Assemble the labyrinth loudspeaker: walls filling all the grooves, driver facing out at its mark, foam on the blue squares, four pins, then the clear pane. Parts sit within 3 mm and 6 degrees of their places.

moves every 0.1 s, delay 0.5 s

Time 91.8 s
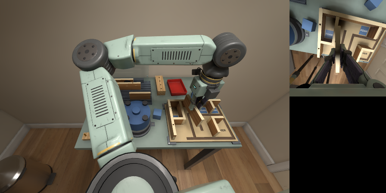C548 R556600322499600500599501516011e466548328 E486549

R500506500
hold
hold
hold
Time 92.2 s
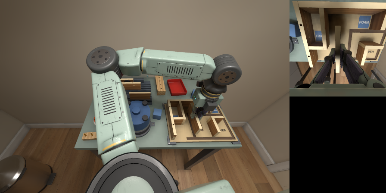C548 R559613321500600500600500502011e469555331 E486549

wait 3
R501505500
R503510500
R503509500
R501505500
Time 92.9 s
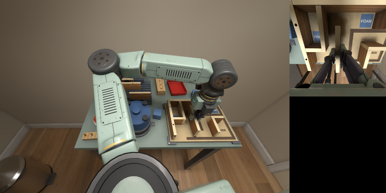C548 R559614321500600500600500502011e469556331 E486549

R501502500
R501501500
R502501500
R502501500
R501501500
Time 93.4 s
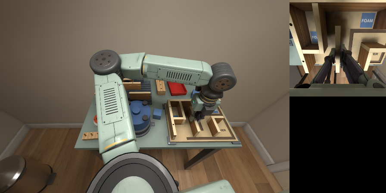C548 R560618321500600500600500502011e470557332 E486549

R500502500
R500503500
R499503500
hold
